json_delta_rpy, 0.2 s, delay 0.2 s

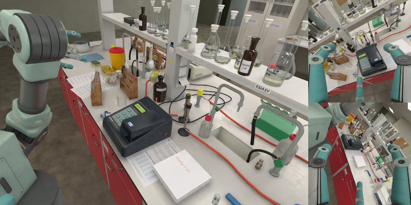R 317 -106 1424, -1 95 -30, 98 7 18, 142, tips 0 -82 147, 71 41 147, -71 41 147. L 114 464 1468, 63 65 -42, 73 -68 6, 127, tips 0 72 147, 62 -36 147, -62 -36 147. Camera 526 -158 1723, -13 82 -56, 98 19 5

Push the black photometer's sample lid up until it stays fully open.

{"left": {"position": {"x": 12.0, "y": 9.9, "z": -42.1}, "rotation": {"roll": -2.8, "pitch": -0.6, "yaw": -7.0}, "grip": 0.76, "thumb": {"thumb_x": 0.0, "thumb_y": -3.2, "thumb_z": 0.1}, "index": {"index_x": 1.2, "index_y": -0.1, "index_z": 0.0}, "middle": {"middle_x": -1.2, "middle_y": -0.1, "middle_z": 0.0}}}
